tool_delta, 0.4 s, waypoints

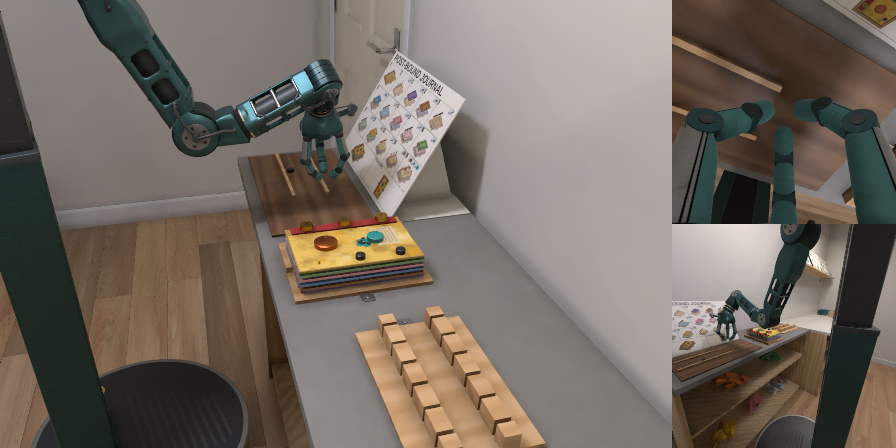R -26 557 1231, 6 100 3, 18 2 -98, 21, tips 0 -19 152, 16 9 152, -16 9 152. Base. Camera 630, 0 49 87, 100 0 0

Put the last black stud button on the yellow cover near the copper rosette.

R452370510501495447500t500500500i500500500m500500500 B500500500
